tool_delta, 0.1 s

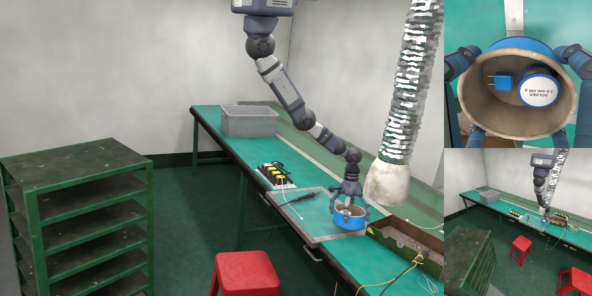R 581 755 1332, 4 98 -17, 49 13 86, 122, tips 0 -67 147, 65 -1 147, 0 71 147, -73 0 148. Base. Camera 849, 2 34 94, 100 -6 0

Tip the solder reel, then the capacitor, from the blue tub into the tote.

R497497479500500500485t500514501i476501499m500477501r522498502 B500500500
